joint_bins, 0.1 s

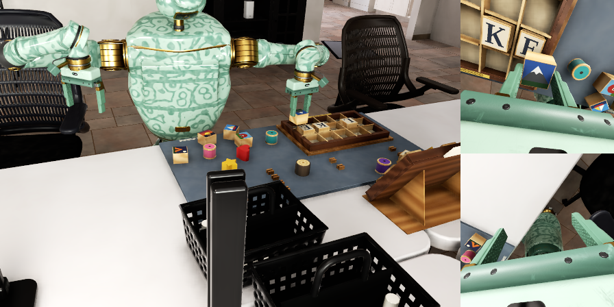R joints 123 74 -77 133 -119 135 -137, 397 -303 195, 1 0 -100, -51 -86 0, 110. L joints 134 107 -99 140 144 -131 -79, 329 414 116, 1 -1 -100, 33 -94 1, 47. Torso joints 143. Base. Camera 1599 -49 681, -86 15 -49, 15 99 3

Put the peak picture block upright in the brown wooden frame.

130 128 129 127 128 130 127 255 115 143 143 123 128 128 101 86 126 128 128 128
